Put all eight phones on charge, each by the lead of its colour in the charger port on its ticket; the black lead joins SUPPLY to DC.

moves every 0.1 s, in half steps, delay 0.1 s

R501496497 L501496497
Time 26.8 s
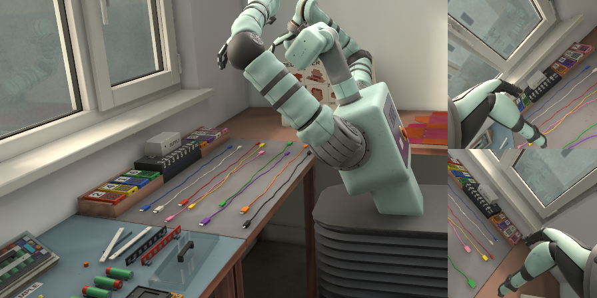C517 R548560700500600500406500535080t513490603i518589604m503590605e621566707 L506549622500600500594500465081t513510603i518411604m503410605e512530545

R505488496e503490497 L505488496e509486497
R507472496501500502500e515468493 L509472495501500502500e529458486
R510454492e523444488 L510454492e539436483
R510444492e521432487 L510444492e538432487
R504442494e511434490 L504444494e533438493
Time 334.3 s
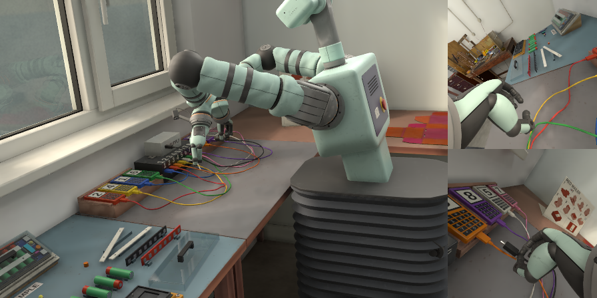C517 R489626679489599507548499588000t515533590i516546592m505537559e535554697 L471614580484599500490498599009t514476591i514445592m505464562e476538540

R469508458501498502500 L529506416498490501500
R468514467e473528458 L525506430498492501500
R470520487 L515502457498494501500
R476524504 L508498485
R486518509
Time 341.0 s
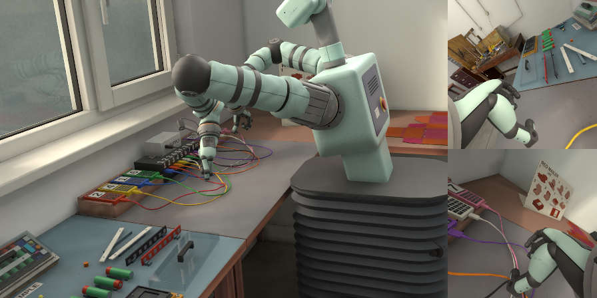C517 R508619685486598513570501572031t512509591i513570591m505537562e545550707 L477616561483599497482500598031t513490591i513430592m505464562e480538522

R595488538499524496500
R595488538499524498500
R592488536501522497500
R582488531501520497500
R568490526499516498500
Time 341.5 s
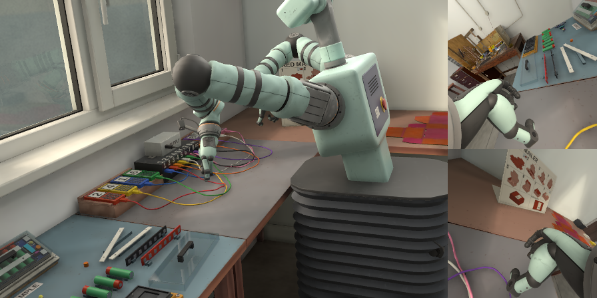C517 R534616695489598515583501556031t512509591i513570591m505537562e565548720 L477616561483599497482500598031t513490591i513430592m505464562e480538522

R539494514499510498500
hold
hold
hold
hold
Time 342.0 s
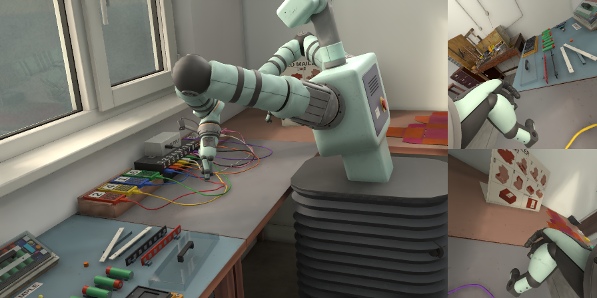C517 R540616698491598515586500550031t512509591i513570591m505537562e573547723 L477616561483599497482500598031t513490591i513430592m505464562e480538522

hold
L503496497
hold
R501498497
hold
hold
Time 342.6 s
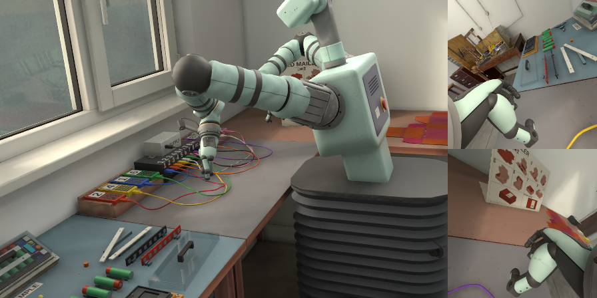C517 R540616697491598515586500550031t512509591i513570591m505537562e573547723 L477615560483599497482500598031t513490591i513430592m505464562e481538522

hold
hold
hold
hold
hold
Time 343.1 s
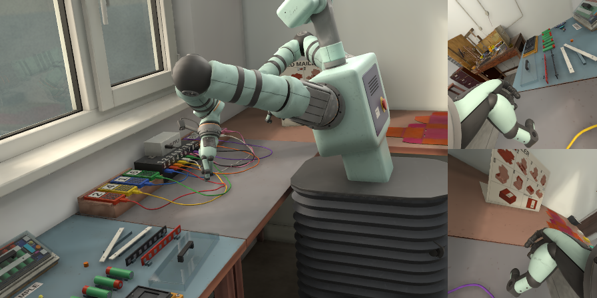C517 R540616697491598515586500550031t512509591i513570591m505537562e573547723 L477615560483599497482500598031t513490591i513430592m505464562e481538522

hold
hold
hold
hold
hold
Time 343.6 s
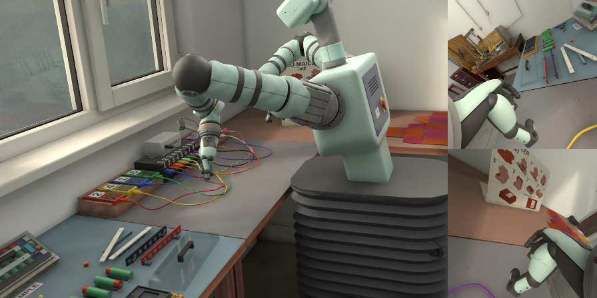C517 R540616697491598515586500550031t512509591i513570591m505537562e573547723 L477615560483599497482500598031t513490591i513430592m505464562e481538522

done
